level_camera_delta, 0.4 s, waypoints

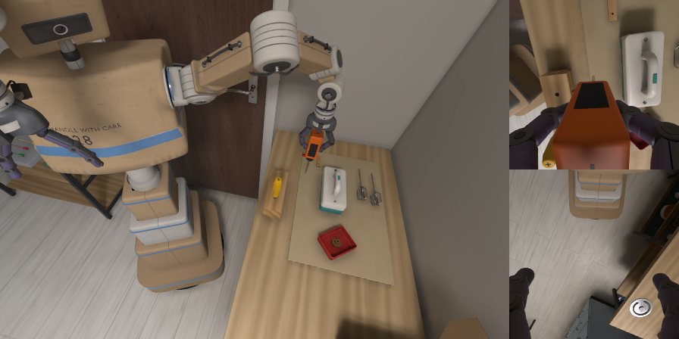R -383 367 287, 0 100 0, 98 0 22, 126, tips 0 -74 146, 0 74 147. L 226 588 570, 2 100 1, 95 -2 -30, 35, tips 0 25 145, 0 -27 146. Base. Camera 838, 2 78 62, 100 -3 0

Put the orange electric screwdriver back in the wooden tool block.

R500500501 L393503477501493503485t500477491i500534486 B500500500
